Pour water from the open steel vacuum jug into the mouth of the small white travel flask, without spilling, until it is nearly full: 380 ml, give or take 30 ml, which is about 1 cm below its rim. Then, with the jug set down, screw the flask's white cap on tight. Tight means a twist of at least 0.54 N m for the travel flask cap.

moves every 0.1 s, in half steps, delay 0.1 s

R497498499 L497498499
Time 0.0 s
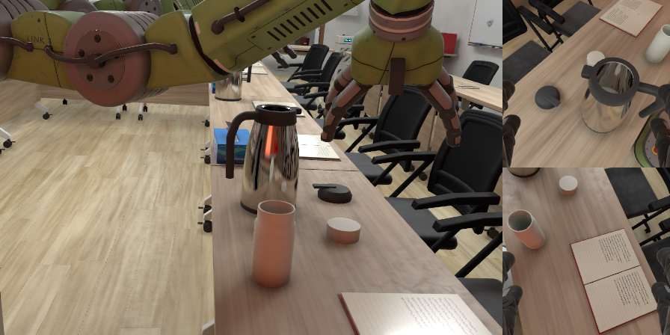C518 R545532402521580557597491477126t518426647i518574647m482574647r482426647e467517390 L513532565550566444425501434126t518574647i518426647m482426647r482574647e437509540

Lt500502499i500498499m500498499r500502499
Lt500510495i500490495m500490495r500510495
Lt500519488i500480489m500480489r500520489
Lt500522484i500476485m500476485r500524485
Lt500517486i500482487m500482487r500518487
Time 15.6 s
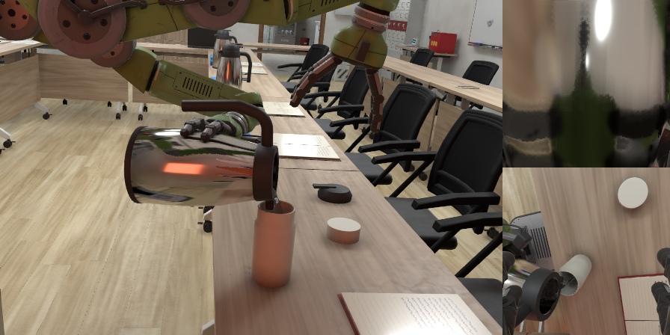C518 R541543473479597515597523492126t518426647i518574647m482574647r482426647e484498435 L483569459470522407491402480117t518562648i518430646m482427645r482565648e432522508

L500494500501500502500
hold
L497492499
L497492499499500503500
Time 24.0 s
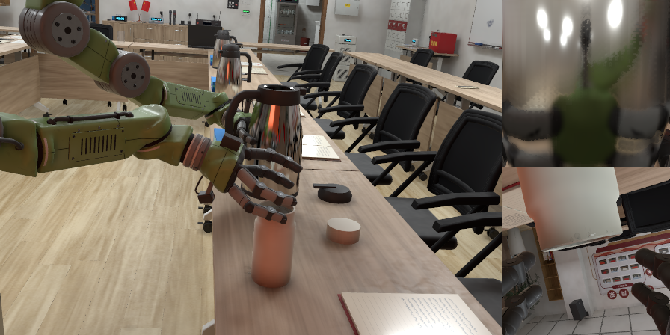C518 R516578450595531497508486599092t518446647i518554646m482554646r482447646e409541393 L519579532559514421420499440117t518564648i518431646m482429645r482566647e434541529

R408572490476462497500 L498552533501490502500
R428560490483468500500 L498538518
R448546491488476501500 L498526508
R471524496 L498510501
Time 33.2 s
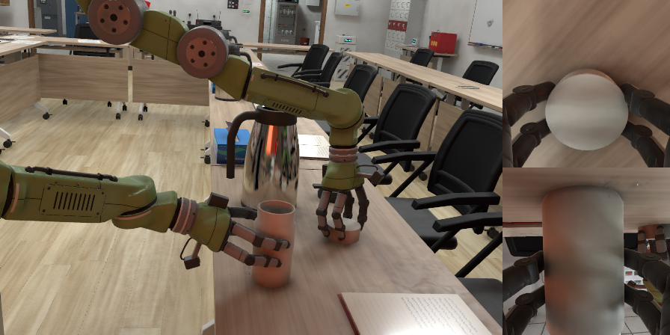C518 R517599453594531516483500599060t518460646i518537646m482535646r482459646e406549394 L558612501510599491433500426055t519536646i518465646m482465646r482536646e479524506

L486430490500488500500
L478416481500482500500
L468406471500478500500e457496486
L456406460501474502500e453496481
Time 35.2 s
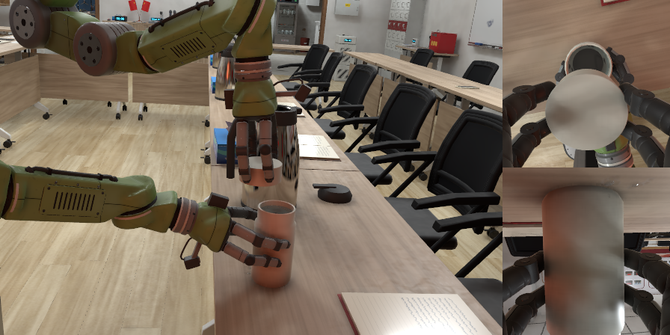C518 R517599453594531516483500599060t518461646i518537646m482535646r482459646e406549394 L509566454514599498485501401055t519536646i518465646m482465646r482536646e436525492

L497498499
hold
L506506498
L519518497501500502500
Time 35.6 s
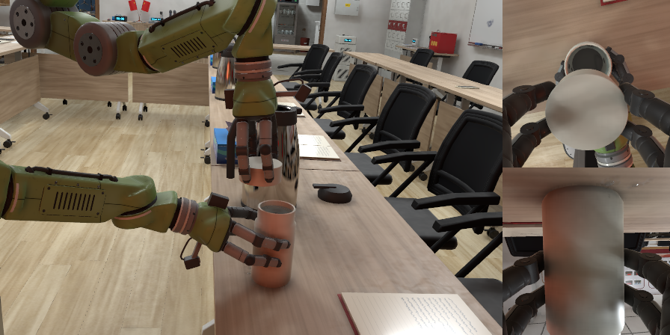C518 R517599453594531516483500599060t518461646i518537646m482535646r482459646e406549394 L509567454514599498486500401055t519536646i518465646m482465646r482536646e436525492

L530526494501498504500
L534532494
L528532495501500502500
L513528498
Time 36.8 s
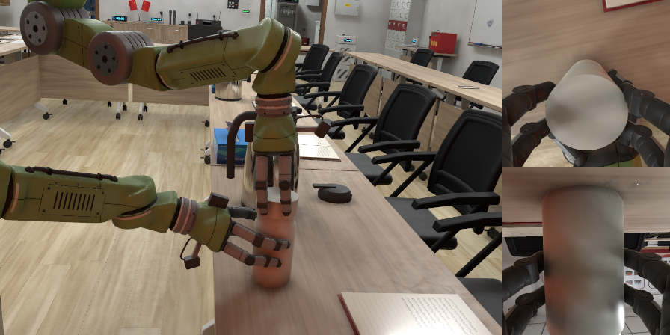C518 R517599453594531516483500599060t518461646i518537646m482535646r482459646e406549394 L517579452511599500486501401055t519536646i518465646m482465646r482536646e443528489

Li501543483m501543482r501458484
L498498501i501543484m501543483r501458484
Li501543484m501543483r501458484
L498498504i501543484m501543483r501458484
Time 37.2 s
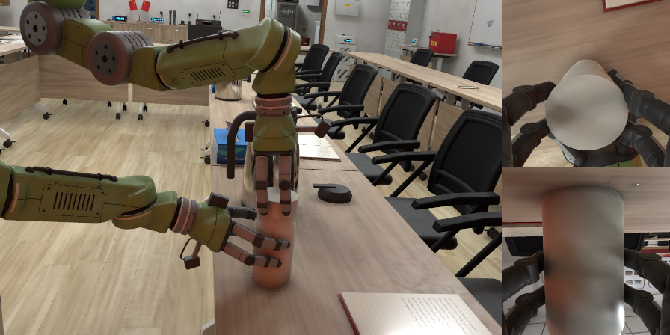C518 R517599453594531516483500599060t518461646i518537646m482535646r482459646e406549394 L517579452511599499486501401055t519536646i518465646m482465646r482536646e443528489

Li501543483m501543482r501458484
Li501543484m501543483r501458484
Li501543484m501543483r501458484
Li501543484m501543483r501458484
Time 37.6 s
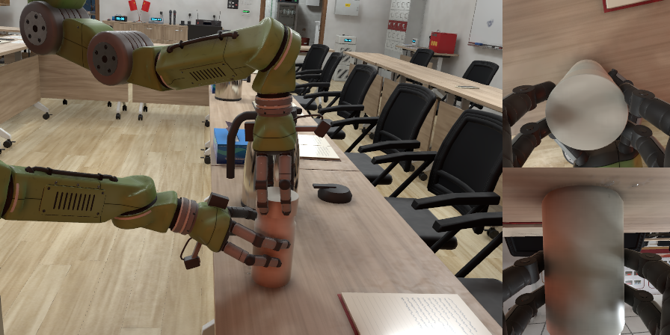C518 R517599453594531516483500599060t518461646i518537646m482536646r482459646e406549394 L517579453511599499486501401055t519536646i518465646m482465646r482536646e443528490

L498500501i501543484m501543483r501458484
L498506501i501543484m501543483r501458484
L498514501i501543484m501543483r501458484
L498516501i501543484m501543483r501458484
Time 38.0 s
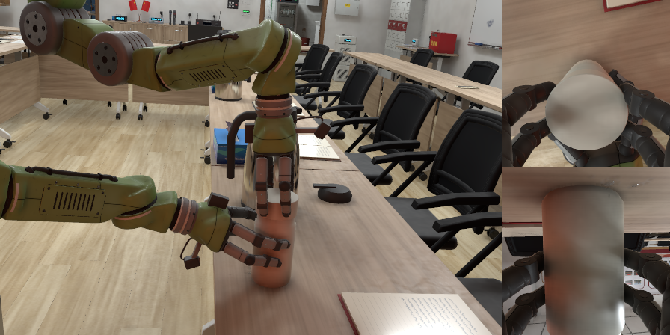C518 R517599453594531516483500599060t518461646i518537646m482536646r482459646e406549394 L517581453511599499486501401055t519536646i518465646m482465646r482536646e443529490

L498512501i502543484m501543483r502458484
L498508501i502543484m502543483r502458484
Rt500533490i500455482m500455482r500546484 L497506502500502500500i502543484m502543483r502458484
L497504502500516500500i502542484m502543483r502458484
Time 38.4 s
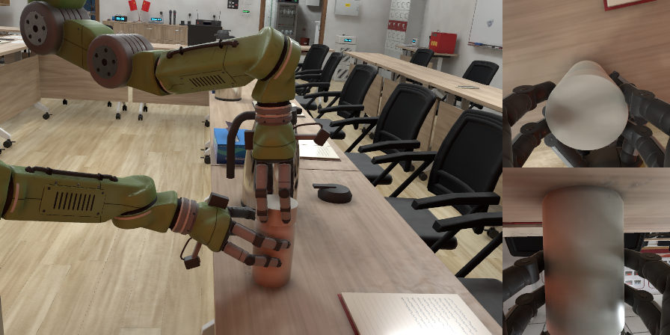C518 R517599453594531516483500599060t518461646i518537646m482536646r482459646e406549394 L517583453511599499486501401055t519536646i518465646m482465646r482536646e443529490

L497504502500534500500i502543484m502543483r502458484
L498504504500552500500i502543484m502543483r502458484
L498506504501568502500i502543484m502543483r502458484
L498506504503584501500i502542484m502543483r502458484
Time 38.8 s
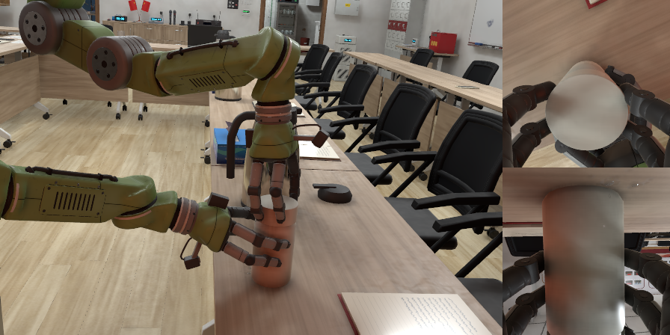C518 R517599453594531516483500599060t518461646i518537646m482536646r482460646e406550394 L517583453510599495452501412055t519536646i518465646m482465646r482536646e443531491

L498506504500594500500i502543484m502543483r502458484
L499506503500598500500i502543484m502543483r502458484
L499506503502600499500i502543484m502543483r502458484
L499504503503602501500i502543484m502543483r502458484
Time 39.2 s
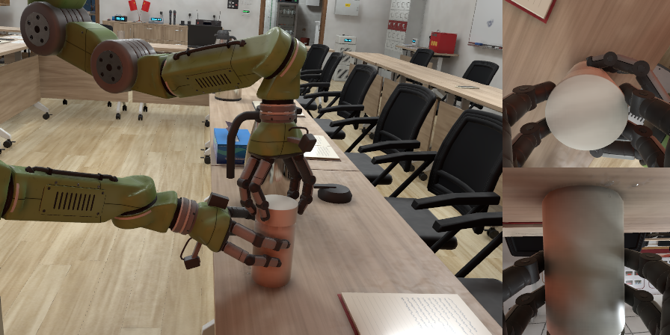C518 R517599453594531516483500599060t518461646i518537646m482536646r482460646e406550394 L517583453506599490411501455055t519536646i518465646m482465646r482536646e444532491

R498498501500500500500 L499504503501602502500i502543483m502543482r502458484
L499506503500602500500i502543483m502543482r502458484
L499506503502602499500i502543484m502543483r502458484
L498504501502602499500i502543484m502543483r502458484
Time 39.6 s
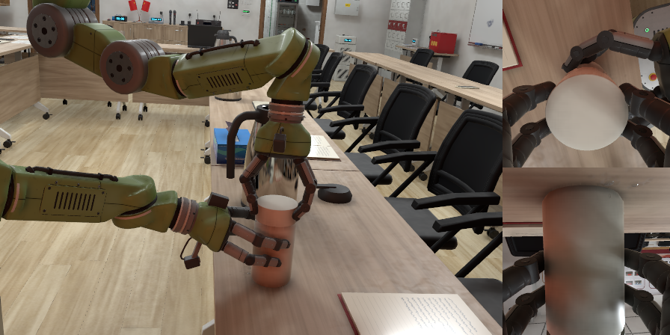C518 R517599453594531516483500599060t518461646i518537646m482536646r482460646e406550394 L517583453498599488404501527055t519536646i518465646m482465646r482536646e448532490

L498504501500602500500i502543484m502543483r502458484
L498504501500600500500i502543484m502543483r502458484
L498504501502600499500i502543484m502543483r502458484
L498506501500602500500i502543484m502543483r502458484
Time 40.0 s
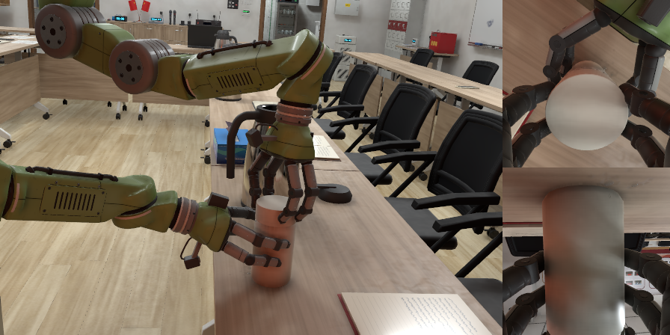C518 R517599453594531516483500599060t518461646i518537646m482536646r482460646e406550394 L518583452490599494455501589055t519536646i518465646m482465646r482536646e454531487

L498504501500602500500i502543484m502543483r502458484
L497504499499602498500i502543484m502543483r502458484
R497498499 L497504499499600498500i502543484m502543483r502458484
L496504501500602500500i502543484m502543483r502458484
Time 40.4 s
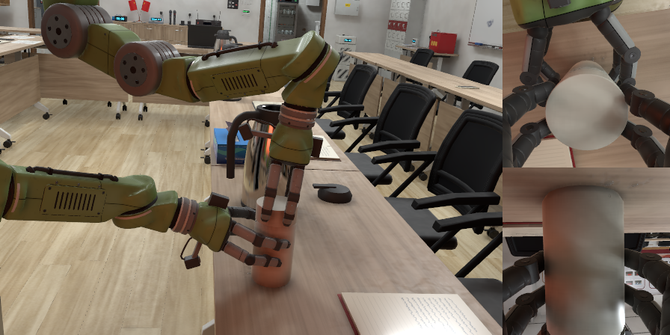C518 R517599453594531516483500599060t518461646i518537646m482536646r482460646e406550395 L518583452489599502527501596055t519536646i518465646m482465646r482536646e456532485

L496504501500602500500i502543484m502543483r502458484
L496504501500602500500i502543484m502543483r502458484
L496504501500602500500i502543484m502543483r502458484
L496504501500600500500i502543484m502543483r502458484
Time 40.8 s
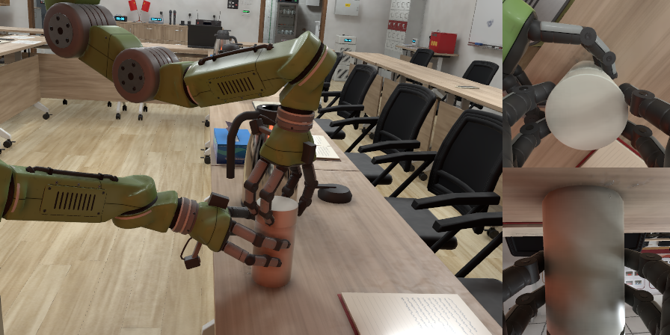C518 R517599453594531516483500599060t518461646i518537646m482536646r482460646e406550394 L517583452493599510585501553055t519536646i518465646m482465646r482536646e455535483

L494504502500598500500i502543484m502543483r502458484
L494504502500590500500i502543484m502543483r502458484
L497504502498580501500i502543484m502543483r502458484
L497504502498566501500t499472492i502543484m502542483r502458484
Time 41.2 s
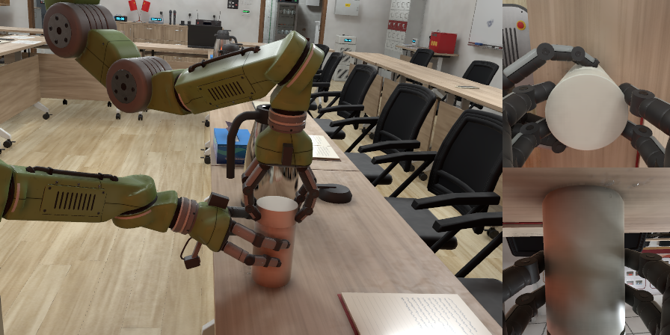C518 R517599453594531515484500599060t519462646i518537647m482536646r482460646e407550395 L517583452500599511600501492055t519535646i518465646m482465646r482536646e453540483

L495504503500550500500i502543484m502542483r502458484
L497504502500530500500i502543484m502542483r502458484
L497504502500516500500i502543484m502542483r502458484
Li502543483m502542483r502458484
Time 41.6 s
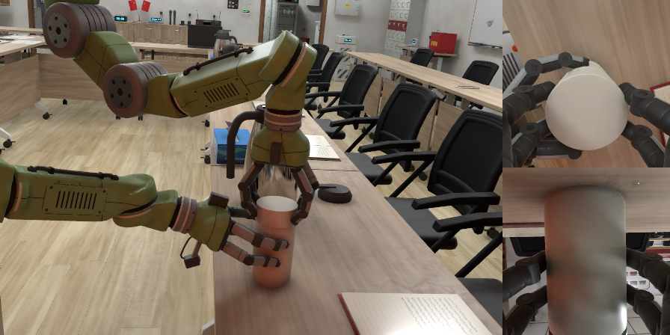C518 R517599452594531513486500599060t519463645i518539647m482537647r482461645e407550395 L517583452503599511596500473055t519535646i518465646m482466646r482536646e451541483

Li502543484m502542483r502458484
Li502543484m502542483r502458484
Li502543484m502542483r502458484
Li503543484m503542483r503458484
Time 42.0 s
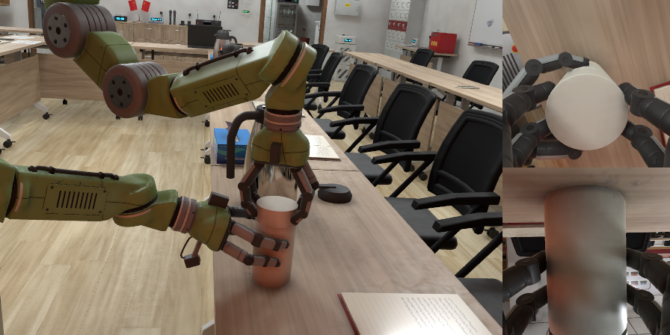C518 R517599452594531513487500599060t519463645i518539647m482537647r482461645e407550395 L517583452503599511596500473055t519535646i518465646m482466646r482536646e451541483

Li503543484m503542483r503458484
Li503543484m503542483r503458484
Rt500531491i500452481r500544485 Lt499476494i502537488m502537487r502463488
Rt500524495i500461487m500462487r500536491 Lt499490498i501517497m501516497r501484497
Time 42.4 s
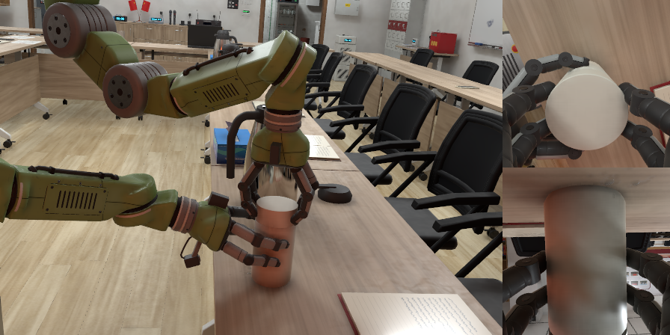C518 R517599452594531513487500599060t519463645i518539647m482537647r482461645e407550395 L517583452503599511596500473055t519536646i518465646m482465646r482536646e451541483

Rt500507500i500484497m500485497r500514499 Lt500501500i500500501m500500501r500500501
Rt500492501i500506499m500507500r500494501 Lt500501500i500499500m500499500r500501500
Rt500489501i500510499m500512499r500490501 Lt500501500i500499500m500499500r500501500
Rt499488500i500511499m500513499r500490500 Lt500502500i500499500m500498500r500501500
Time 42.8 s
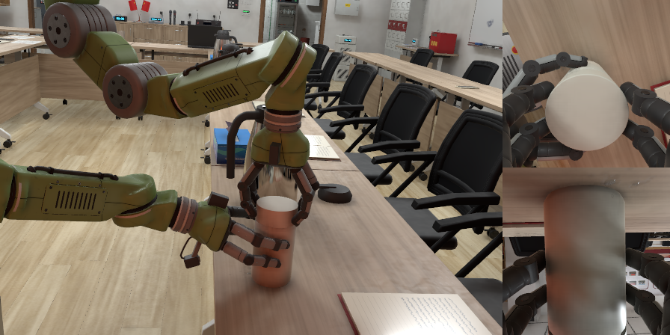C518 R517599453594531515484500599071t519456647i518543647m482542647r482456647e407550395 L517584452503599511596501471059t520538646i518462647m482463646r482539646e451541483

Rt499494500m500508500 Lt499504500i500496500m500496500r500503500
Rt500499500i500502500m500502500r500498500 Lt499511500i500489500m500489500r500510500
Rr500501500 Li500489500m500489500r500512500
R498500501r500501500 Li500493500r500507500
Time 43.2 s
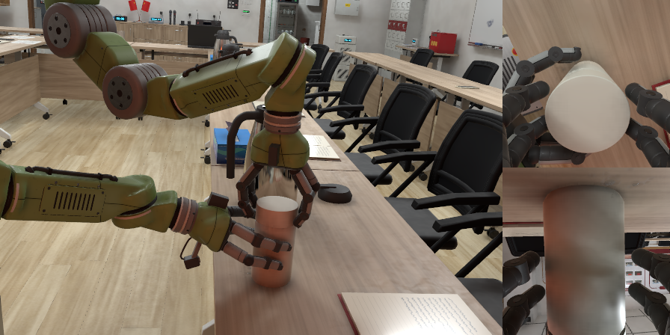C518 R517599453594531516483500599083t518450647i518549646m482550646r482450646e406549394 L517584452503599511595501469078t519547646i518454647m482454647r482547647e451542483

Lm500497500
hold
Rt500498500i500502500m500502500r500498500 Lt500501501i500499500m500499500
R484494498t500495500i500506500m500505500r500495500 L498486501t500505501i500495500m500495500r500505500
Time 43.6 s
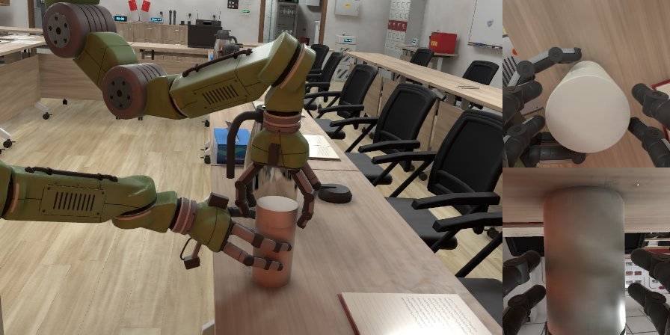C518 R517599453594531516483500599083t519450647i518549646m482550646r482450646e406549394 L517584452503599511595501469082t519550646i518451647m482451647r482549647e451542483

R466488496t500499500i500502500m500502500r500498500 L498470501t500501500i500499500m500499500r500501500
R445482494t500495500i500505500m500505500r500494500 L498454497t500505500i500494500m500494500r500506500
R430476489i500504500m500505500 L497442495t500505500i500494500m500494500r500505500
R426474487m500504500e487496431 L496436493m500495500e506440494
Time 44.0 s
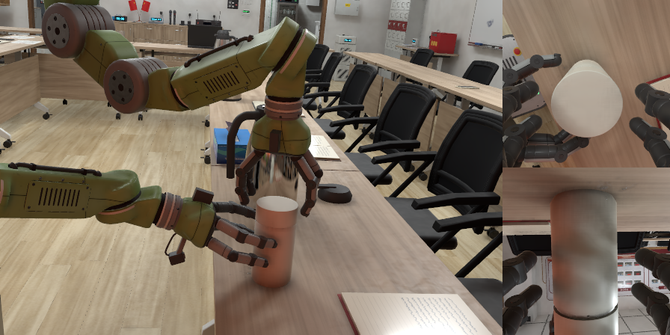C518 R506596451594531516483500599094t519445647i518555647m482555647r482444647e403546386 L517575452503599511595500469094t519555647i518445647m482445647r482555647e452537483

R427474489e500504428 L497436492e504432495
R438478491e513500438 L497446495e502442496
R454486493e520494455 L498460497
R474490498e516496477 L497476499
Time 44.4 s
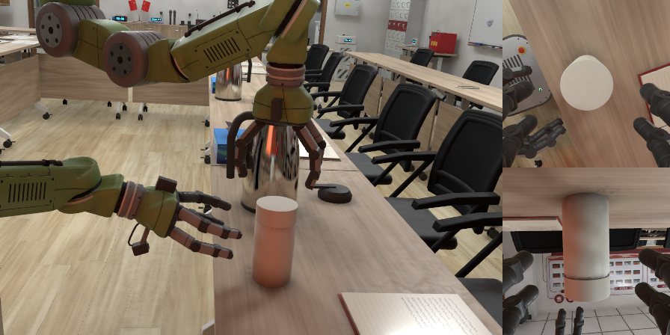C518 R494592449594531516483500599097t519443647i518556647m482557647r482443646e403546375 L517565451503599511595500469098t519557647i518443647m482443647r482556647e452527482

R488496501e510500493 L498490501
R497498502e503502501
Re500502500
hold
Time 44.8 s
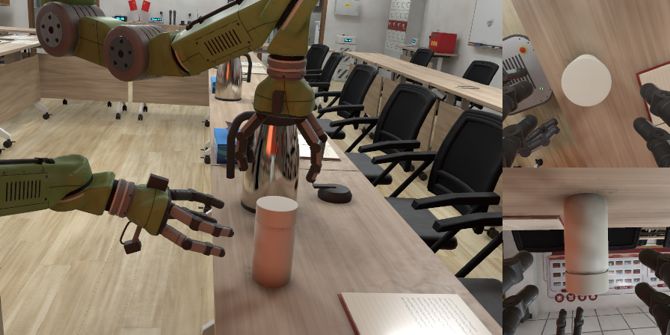C518 R492591448594531516483500599097t519443647i518556647m482557647r482443646e405546372 L517563450503599511595501469098t519557647i518443647m482443647r482556647e452525482

hold
hold
hold
hold
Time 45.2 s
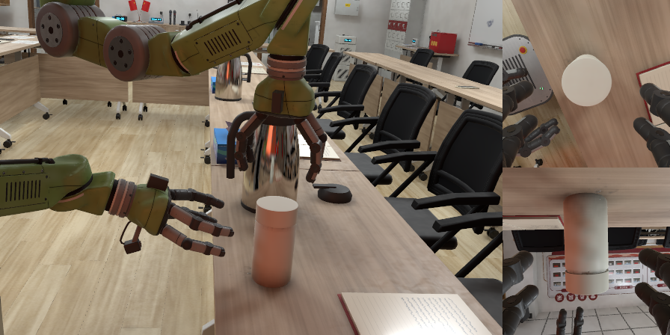C518 R492591448594531516483500599097t519443647i518556647m482557647r482443646e405546372 L517563450503599511595501469098t519557647i518443647m482443647r482556647e452525482

hold
hold
hold
hold
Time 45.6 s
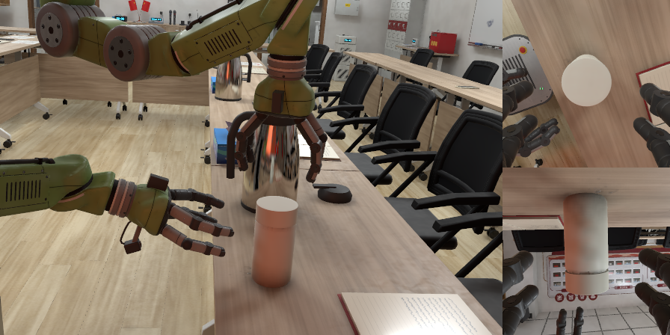C518 R492591448594531516483500599097t519443647i518556647m482557647r482443646e405546372 L517563450503599511595501469098t519557647i518443647m482443647r482556647e452525482

hold
hold
hold
hold
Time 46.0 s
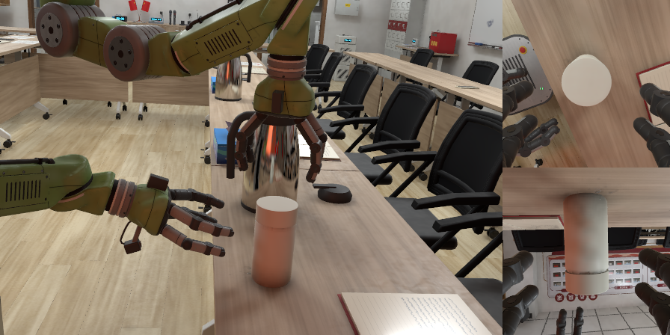C518 R492591448594531516483500599097t519443647i518556647m482557647r482443646e405546372 L517563450503599511595501469098t519557647i518443647m482443647r482556647e452525482

hold
hold
hold
hold
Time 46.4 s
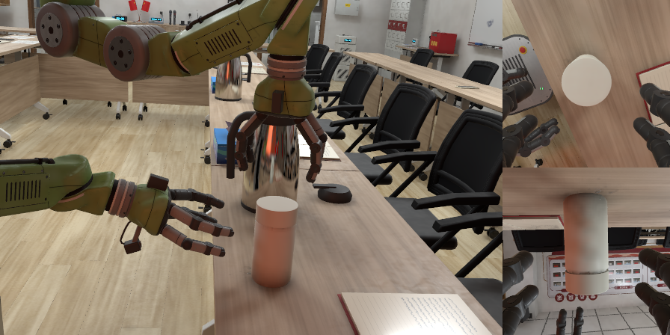C518 R492591448594531516483500599097t519443647i518556647m482557647r482443646e405546372 L517563450503599511595501469098t519557647i518443647m482443647r482556647e452525482

done
